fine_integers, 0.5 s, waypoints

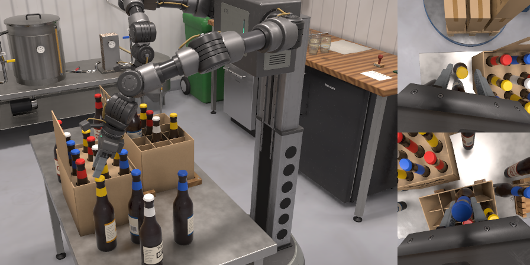R 532 -92 314, 27 2 -96, 4 -100 -1, 33. L 770 322 299, 41 -9 -91, -22 -98 0, 50. Base. Camera 980 1502 988, -38 -81 -44, -91 42 0
53228,-9194,31393,-30965,-564,-4319,3308,76999,32166,29907,30037,-3338,6580,5040,0,0,0

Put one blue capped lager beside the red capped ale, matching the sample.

53138,-8943,28066,-30968,-575,-4434,44,76892,32199,28746,30033,-3340,6590,5040,-1,0,-1
